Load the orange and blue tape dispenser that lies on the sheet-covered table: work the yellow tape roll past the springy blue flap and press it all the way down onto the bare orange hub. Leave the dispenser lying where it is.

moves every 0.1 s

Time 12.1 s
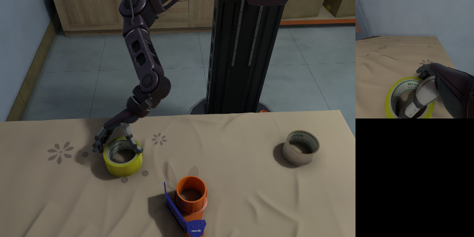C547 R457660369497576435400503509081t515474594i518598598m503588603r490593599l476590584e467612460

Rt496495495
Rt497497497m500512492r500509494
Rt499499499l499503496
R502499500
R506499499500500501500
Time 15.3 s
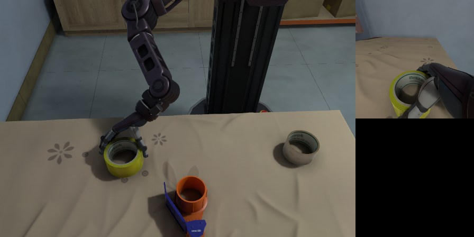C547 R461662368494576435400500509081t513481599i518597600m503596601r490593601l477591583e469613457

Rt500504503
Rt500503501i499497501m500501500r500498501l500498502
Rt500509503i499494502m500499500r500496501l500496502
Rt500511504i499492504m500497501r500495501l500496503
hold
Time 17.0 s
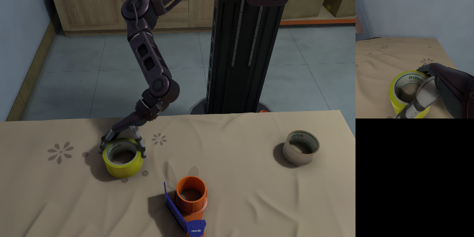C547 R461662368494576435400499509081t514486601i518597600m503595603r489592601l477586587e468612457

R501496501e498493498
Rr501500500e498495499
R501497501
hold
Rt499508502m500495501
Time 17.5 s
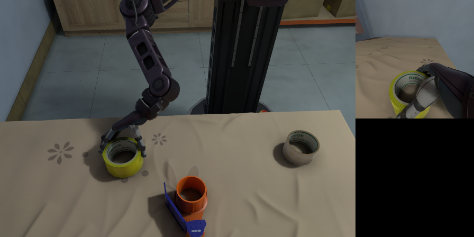C547 R461661368494576435400500509081t513486601i518597600m503595604r490592601l477586587e468610456

Rt499509503r500499500
Rt499511503i499489505m500494501
Rt500510503
Rt500508502i499490504m500495501r500501500l500499501
Rt500509502
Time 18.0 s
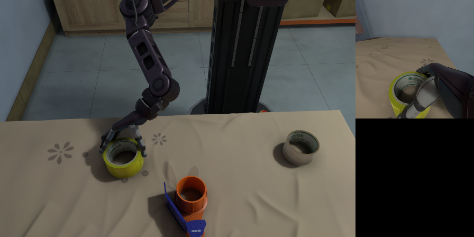C547 R461661368494576435400500509081t512485601i518597601m503594604r490592601l476586587e468610456

R501497501t500509503i500490504
R502489500r500499500
R504478498e496484498
R506465497500498500500t501510503i500492503m500496501e493473497
R509457495500495501500t501510503i499494502m500496501e492468497
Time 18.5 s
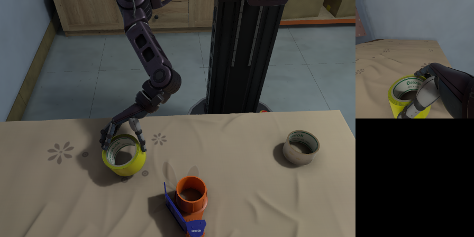C547 R463651367495576435400499507081t512488602i518584606m503594604r490591601l477584588e466605455

R518457490500493501500t501510503i500498501r500501500e497469492
R529463483501491501500t500510503m501492502l500499500e505473484
R539476476501490500500t500512503i500499500e514477475
R545489472501489501500m501491502r500499500e521481470
R547497470500489501500t500515504i500496501m501487502l499499501e526485468
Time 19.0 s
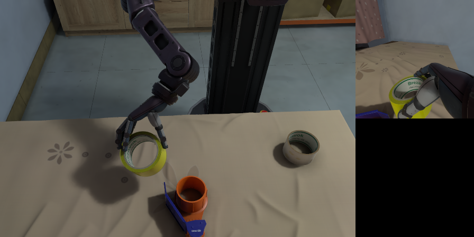C547 R480639357504576436400498491081t513490603i517582606m503595604r490592601l477581589e470592447

R547499471500489501500t500514503e528492470
R544500473500491501500t500512503i500498500
R541501476501493500500t500514503i500498500
R536504480500495500500
R529505484500497500500
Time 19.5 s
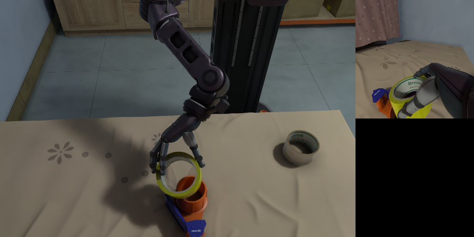C547 R500641344512577437402497478081t513491604i518578607m503595604r490592601l476581590e484591434

R522508488
R516509492500499500500
R509506496
Rr499500500
hold
hold
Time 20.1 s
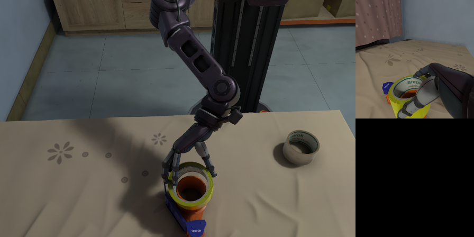C547 R505644341512577437403497477081t513491604i518578607m503595604r489592601l476581590e491593430

hold
Rr501500500
R501499502499500501500
R501500504496500502500
R501501505493500503500e498499500
R502502506492500504500e498498501
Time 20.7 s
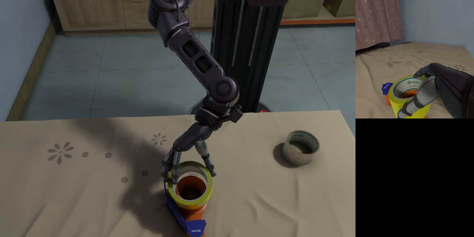C547 R505644342510573433403493478081t513491604i518578607m503595604r490592601l476581590e490593431

R503502506491500504500e498500502
R503504507491500504500e499503501
R502505506491500504500e500503501
R503505506491500504500e503501498
R504504505491500503500e505500497
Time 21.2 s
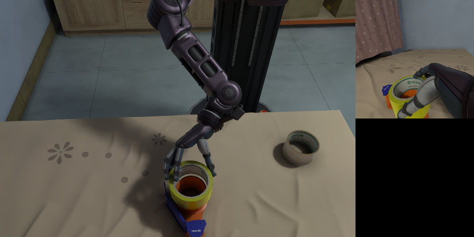C547 R506647344506563422404483479081t513491604i518578607m503595604r490592601l476581590e490594431

R504505505492500503500e508497495
R502505504493500503500e510493494
R501505503e510493494
R500504502e507495496
hold
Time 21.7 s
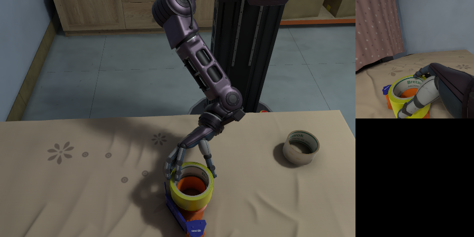C547 R507649345504557418404479481081t513491604i518578607m503596604r490592601l476581590e494592428

R501502501
hold
R501500501
hold
hold
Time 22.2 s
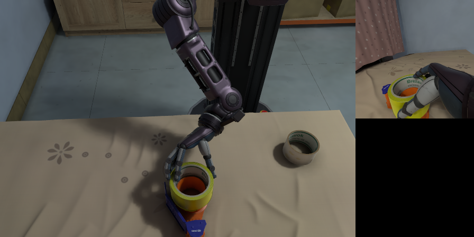C547 R507649345504557418404479481081t513491604i518578607m503596604r490592601l476581590e495592428

hold
hold
hold
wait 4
R501498500t500513503i500501500m500487502l500501500
R501497500t497503500i500509497m500494499r500504498l500507496
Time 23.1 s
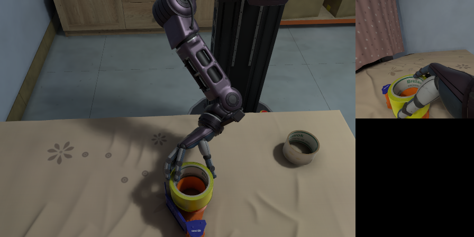C547 R506649345504557418404479481081t513491604i518579607m503596604r490592601l476581589e495592428

R501496501t499492496i500519492m500503496r500509495l500515490
R501496501t502486492i500520491m501507494r500509494l500517488
R501496501t503485491i500516491m501509494r500508495
R501495501t504490494i500508495m500506496
R501492500505500500500t499497498m500502499r500502499l499503497
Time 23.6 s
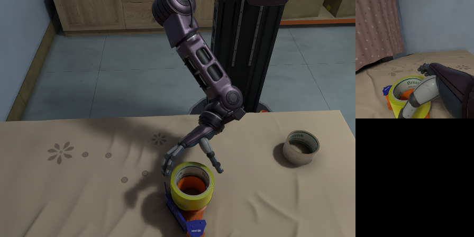C547 R507648345504557418404479481081t515475595i518601596m503603597r490603594l476598578e494591428

R500488498510501500500
R500487498514501500500
R501488498516502500500t499507504i500496503m500494504r500494504l500495504
R501490498517502499500t500512507i500490507m500487508r500488508l500489508
R501491497517501499500t500511506i500489507m500487507r500488507l500489508
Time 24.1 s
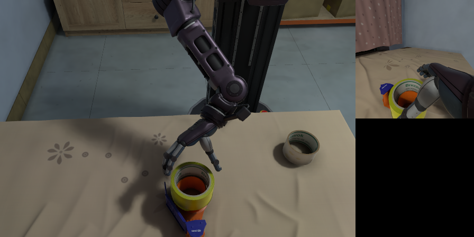C547 R506643344503576435403485479081t513483601i518596600m503596602r490596599l477589585e495584427

R501491496516501499500t500513505i500488507m500487505r500487504l500493504
R501492496516501500500i500487504m500488502r500487502l500495502
R500494494517501500500i500489502m500491501r500493501l500497501
R500497493517501499500m500495500r500495500l500498501
R500501492516501499500t500505500m500498500
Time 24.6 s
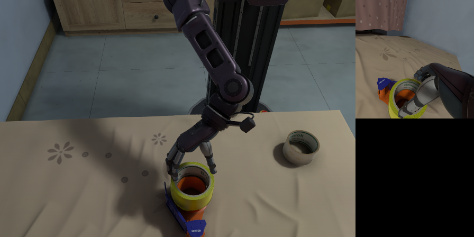C547 R506641341503591459403493477074t513494605i517580605m504581605r490582602l477582589e502581425

R500502492514501500500t500505501
R501501495508501500500t500503500l500504498
Rt500502501i500498501m500498500l500500501
Rt500500499i500501500m500499500
R500499501t500502500i500498500
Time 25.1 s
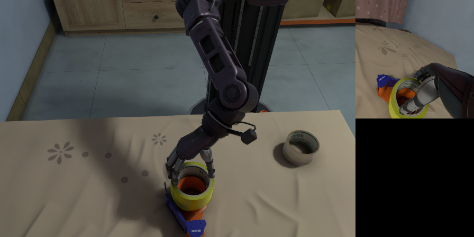C547 R506642340503595469403495477069t513499605i517580606m504580605r490581602l477581589e509584422

Rt500507501i500496501m500499500
Rt500511501i500494501m500497500
Rt500498499i500502500m500501500
hold
hold
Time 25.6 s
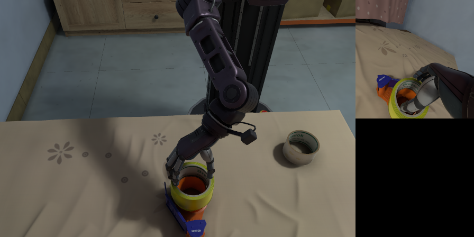C547 R506642340503595468403495477067t513500605i517579606m504580606r490581602l477580590e509584422

hold
hold
hold
hold
hold
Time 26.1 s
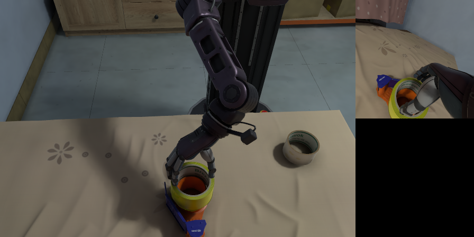C547 R506642340503595468403495477069t513498604i517580606m504580605r490581602l477580590e509584422

hold
hold
hold
hold
hold
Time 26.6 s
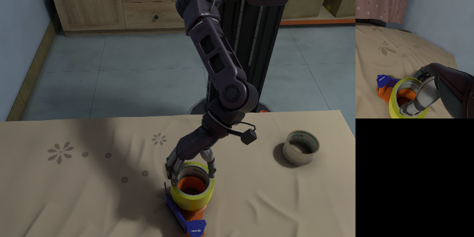C547 R506642340503595468403495477069t513498604i517580606m504580605r490581602l477580590e509584422

hold
Rt500498500i500503500m500502500r500502500l499503499
R501501501t500497500i500504500m500503500r500503500l499504498
R502502501
R503503502501500501500
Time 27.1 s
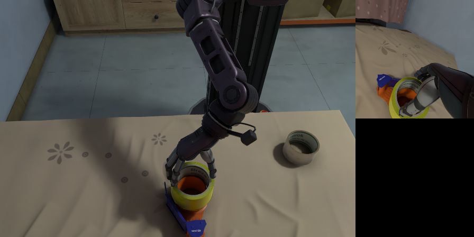C547 R506643340503595468403495477076t513495604i518584606m504583606r490584602l477582589e509585422

R503504502
R503505502
R502505501
R501504501
R501505501
